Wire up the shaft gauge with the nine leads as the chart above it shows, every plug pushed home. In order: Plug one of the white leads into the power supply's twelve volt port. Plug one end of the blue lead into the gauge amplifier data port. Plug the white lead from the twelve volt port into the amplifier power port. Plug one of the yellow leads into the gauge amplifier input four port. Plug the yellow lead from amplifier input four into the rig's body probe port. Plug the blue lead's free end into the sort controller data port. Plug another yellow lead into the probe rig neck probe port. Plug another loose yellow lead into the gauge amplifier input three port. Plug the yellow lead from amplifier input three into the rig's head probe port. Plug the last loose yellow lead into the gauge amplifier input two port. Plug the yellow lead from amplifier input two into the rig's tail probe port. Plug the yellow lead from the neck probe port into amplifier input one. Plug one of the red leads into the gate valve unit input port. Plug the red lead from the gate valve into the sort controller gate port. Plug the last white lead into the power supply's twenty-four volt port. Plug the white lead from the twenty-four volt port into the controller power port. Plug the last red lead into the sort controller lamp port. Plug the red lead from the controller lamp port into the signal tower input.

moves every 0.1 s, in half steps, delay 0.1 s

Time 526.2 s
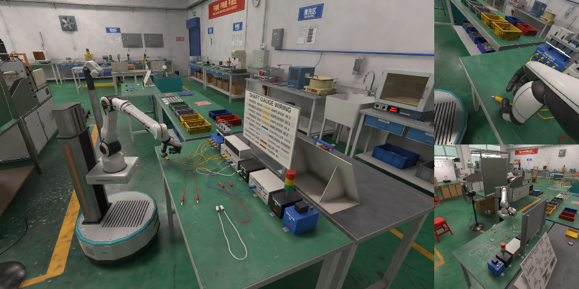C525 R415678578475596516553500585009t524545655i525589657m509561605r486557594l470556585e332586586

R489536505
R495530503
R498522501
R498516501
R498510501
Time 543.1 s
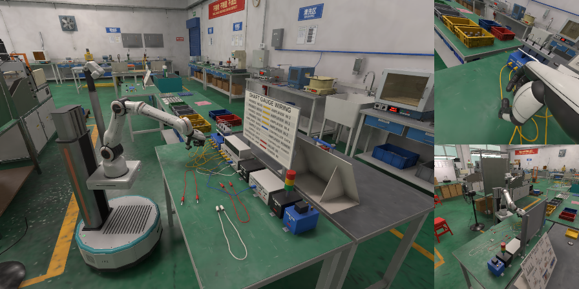C525 R460670588482595525565493575010t524545654i525589656m509561605r486557594l470555584e356590569

B530447500
B532444499
B533441499
B534438500
B534439500
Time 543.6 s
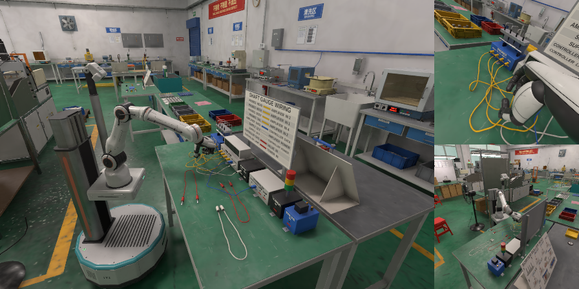C525 R478670557482595525565493575010t524545654i525589656m509561605r486557594l470555584e374590539

B535438499
B534440499
B533440499
B531444499
B530446500
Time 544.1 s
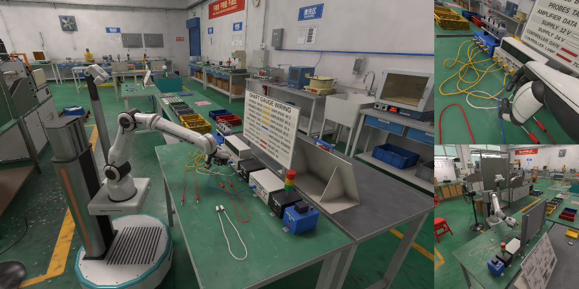C525 R497669524482595525566493575010t524545654i525589656m509561605r486557594l470555584e393590506

B528452500
R497498504 B525455500
B522461499
B519467500
B515474500
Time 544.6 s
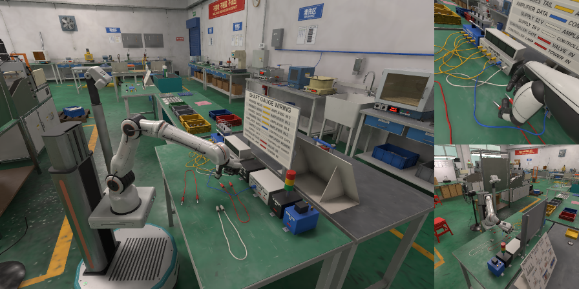C525 R511670501482595525566493575010t524545654i525589656m509561605r486557594l470555584e406590483

B511479500
B507486500
B504493500
hold
hold
